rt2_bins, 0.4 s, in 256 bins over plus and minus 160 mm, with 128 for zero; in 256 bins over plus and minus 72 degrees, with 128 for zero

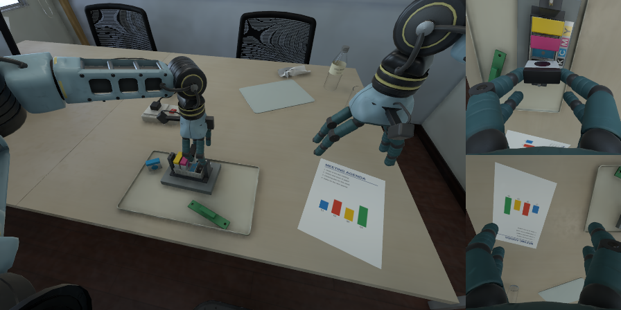R 451 -166 262, 0 0 -100, 0 100 0, 112, tips 19 -66 131, 19 66 131, -19 66 131, -19 -66 131. L 495 188 133, 0 1 -100, 100 9 0, 37, tips 18 25 131, 19 -28 131, -19 -37 131, -19 37 131. Base. Camera 131 15 553, 65 13 -75, 20 -98 0

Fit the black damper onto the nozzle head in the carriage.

0 128 128 128 128 128 128 0 128 128 128 128 128 128 128 128 128 128 128 128 127 125 111 128 128 124 205 128 128 128 128 128 128 128 128 128 128 128 128 128 128 128
